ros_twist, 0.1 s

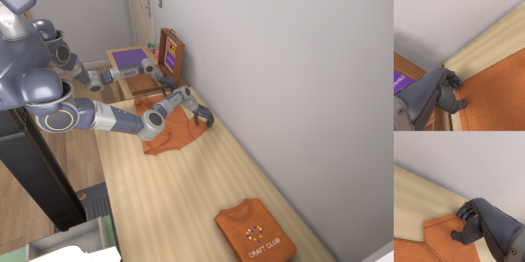R 670 -15 16, 0 1 -100, 96 -29 0, 38, tips 15 20 125, 21 73 125, 4 73 125, -12 74 122, -28 76 109. L 606 323 16, 0 0 -100, -100 -4 0, 35, tips 15 -21 124, 21 -71 125, 4 -71 125, -13 -73 121, -28 -74 109. Base. Camera 198 -840 828, 35 65 -68, 90 -44 4

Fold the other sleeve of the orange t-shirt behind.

right_twist: {linear: {x: -0.014, y: 0.005, z: -0.003}, angular: {x: 0.00, y: 0.00, z: 0.00}}
right_gripper: {position: 0.029}
right_thumb: {thumb_x: -0.001, thumb_y: 0.030, thumb_z: 0.000}
right_index: {index_x: 0.000, index_y: -0.021, index_z: 0.000}
right_middle: {middle_x: 0.000, middle_y: -0.027, middle_z: -0.001}
right_ring: {ring_x: 0.000, ring_y: -0.024, ring_z: 0.000}
right_little: {little_x: 0.000, little_y: -0.024, little_z: 0.000}
left_twist: {linear: {x: 0.009, y: 0.001, z: -0.004}, angular: {x: 0.00, y: 0.00, z: 0.00}}
left_gripper: {position: 0.028}
left_thumb: {thumb_x: -0.001, thumb_y: -0.025, thumb_z: 0.000}
left_index: {index_x: 0.000, index_y: 0.016, index_z: 0.005}
left_middle: {middle_x: 0.000, middle_y: 0.022, middle_z: 0.003}
left_ring: {ring_x: 0.000, ring_y: 0.025, ring_z: 0.000}
left_little: {little_x: 0.005, little_y: 0.026, little_z: 0.000}
cmd_vel: {linear: {x: 0.000, y: 0.000}, angular: {z: 0.00}}
